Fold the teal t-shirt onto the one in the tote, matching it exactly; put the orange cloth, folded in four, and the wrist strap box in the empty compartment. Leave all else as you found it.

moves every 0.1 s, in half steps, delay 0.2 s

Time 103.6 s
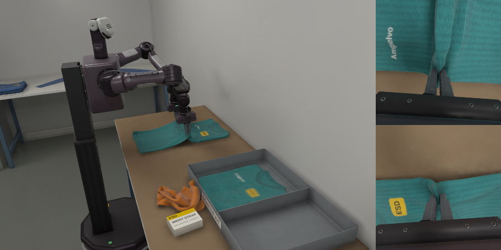C524 R490699664507600502405507469007e474592599 L474699715507600502405507470005e425588757

R531456511502500493500e496476508 L531456511502500493500
R531456511502500493500e496478508 L530456509502500493500
R530456509502500493500e496482505 L530456509502500493500
R530456509502500493500e496482505 L530456509502500493500
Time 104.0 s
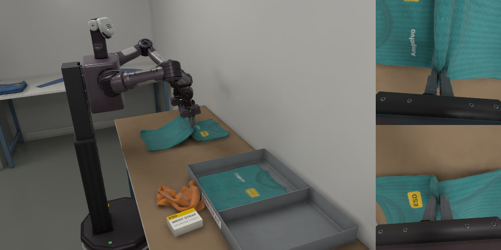C524 R498690667511599504406512469007e473587600 L482690718512599503405512470005e424583757

R533456510502500493500 L531454511504500492500
R531456511502500493500 L531454511504500492500
R530454509504502492500 L530454509504500492500
R530454509503500490500 L530454509502500493500
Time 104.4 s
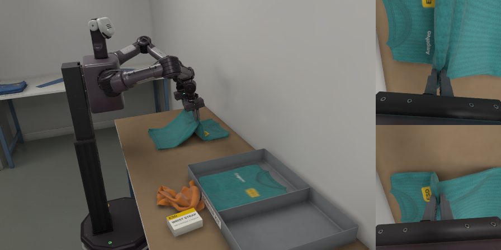C524 R505680669516599505406517470007e472583600 L489680720517598505406518470005e423579756

R532452508503500490500 L530454509501500492500
R530452509502500493500 L530454509503500490500
R530454509502500493500 L529452511504500492500
R527454509503500490500 L529452511504500492500
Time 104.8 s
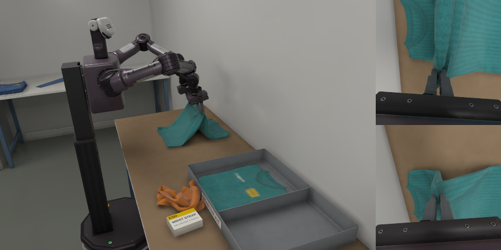C524 R513670671522597507407523470007e471579600 L496670722522597507407523470005e422575755

R527452509503500490500e493478513 L527452509503500490500
R527450509502500493500 L526450508503500490500
R525450509502500493500 L523450507502500493500
R523452507503500490500 L525452509502500493500
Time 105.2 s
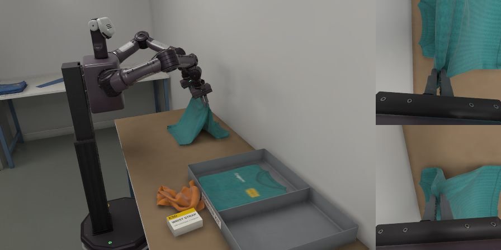C524 R520660673528596509409529471007e470574602 L503660725528595509409530471005e421571754

R523450507503500490500 L525452509504500492500
R523448507502500493500 L522450508504500492500
R521448507502500493500 L521448507502500493500e499480483
R521448507502500493500 L521448507502500493500
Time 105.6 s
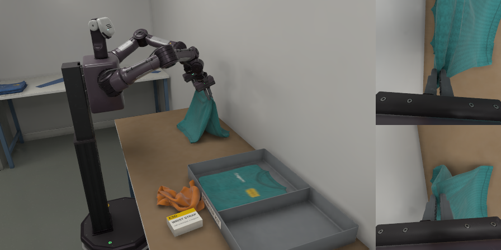C524 R526649675533594511411535471007e468571603 L509649727533594511411535471005e420567751

R519448505502500493500 L518446506503500490500
R519448505502500493500 L518446506501500492500
R518448506503500490500 L518448506502500493500
R515454506 L515454506502500493500
